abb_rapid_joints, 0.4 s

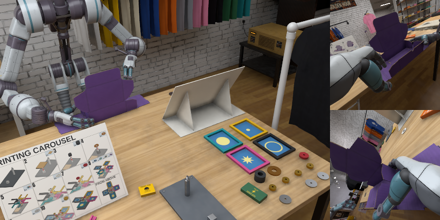R joints 20 32 -16 99 107 -39 22, 626 -104 44, -6 100 -1, 98 5 -20, 119, tips 22 -31 142, 30 146 143, 6 147 144. L joints 7 40 -1 136 45 -60 14, 510 198 92, 17 -32 -93, -91 32 -28, 58, tips 22 -19 153, 30 -97 154, 6 -97 154. Torso joints 520. Base. Camera 2092 -443 907, -74 42 -52, 52 85 -4
T_ROB_R: MoveAbsJ [20.0,31.6,-16.0,99.1,106.9,-39.4,21.8], vmax, fine, tool0;
T_ROB_R: g_MoveTo 119.0;
T_ROB_R: Set_thumb [21.7,-31.0,142.3];
T_ROB_R: Set_index [29.8,146.4,143.1];
T_ROB_R: Set_middle [5.7,147.0,143.8];
T_ROB_L: MoveAbsJ [7.0,39.7,-1.2,136.2,45.3,-59.9,14.4], vmax, fine, tool0;
T_ROB_L: g_MoveTo 57.9;
T_ROB_L: Set_thumb [21.6,-18.8,152.9];
T_ROB_L: Set_index [29.7,-96.8,154.4];
T_ROB_L: Set_middle [5.9,-97.3,154.3];
Set_torso [520.0];
Set_base [0.0,0.0,0.0];

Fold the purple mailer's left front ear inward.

T_ROB_R: MoveAbsJ [19.5,28.9,-14.3,96.5,111.1,-42.0,17.5], vmax, fine, tool0;
T_ROB_R: Set_thumb [21.2,-30.0,142.3];
T_ROB_R: Set_index [30.5,145.7,143.5];
T_ROB_R: Set_middle [1.8,142.2,144.7];
T_ROB_L: MoveAbsJ [-1.6,34.6,4.4,136.7,50.6,-55.5,20.7], vmax, fine, tool0;
T_ROB_L: g_MoveTo 58.1;
T_ROB_L: Set_thumb [21.5,-18.4,152.9];
T_ROB_L: Set_index [30.3,-96.0,154.4];
T_ROB_L: Set_middle [5.9,-97.2,154.3];
Set_base [-0.1,-0.1,0.0];
